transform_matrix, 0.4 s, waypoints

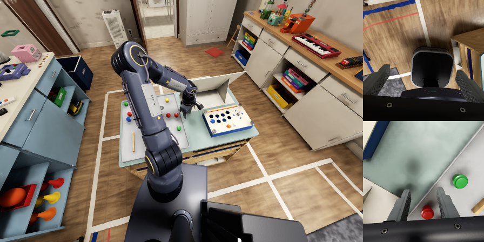R -2 -557 100, 0 0 -100, 48 88 0, 42. L 425 131 376, 0 0 -100, 0 -100 0, 110. Base. Head -83 57. Camera -20 -71 755, 7 -55 -83, -99 -12 0
right matrix: -0.875 0.484 -0.004 -0.002 0.484 0.875 -0.001 -0.557 0.003 -0.003 -1.000 0.100; gripper: 0.042
left matrix: 1.000 0.000 -0.001 0.425 0.000 -1.000 0.002 0.131 -0.001 -0.002 -1.000 0.376; gripper: 0.110
base: 0.000 0.000 0.000
head: -1.451 0.986

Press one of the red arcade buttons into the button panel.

right matrix: -0.856 0.516 0.003 0.153 0.516 0.856 0.001 -0.562 -0.002 0.002 -1.000 0.096
left matrix: 1.000 0.000 -0.002 0.426 0.000 -1.000 0.001 0.131 -0.002 -0.001 -1.000 0.376
head: -1.449 0.986
